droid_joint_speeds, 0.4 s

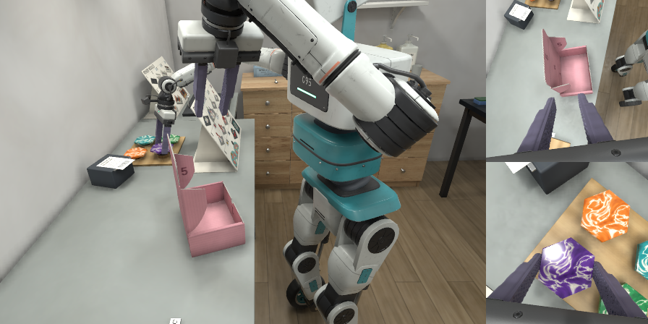R joints 104 68 -124 77 -79 56 -3, 532 -502 55, 25 4 -97, 15 -99 0, 85. L joints 108 43 -63 84 -65 107 -36, 461 174 423, 8 -42 -90, -100 0 -9, 38. Torso joints 396. Base. Camera 597 757 625, -28 -83 -48, -94 34 -4

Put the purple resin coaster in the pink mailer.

[0.26, -0.12, 0.12, 0.35, -0.16, 0.31, 0.52, 0.45, 0.00, -0.01, 0.00, 0.00, 0.00, 0.00, 0.00, 0.70, 0.000, 0.000, 0.000, 0.000]
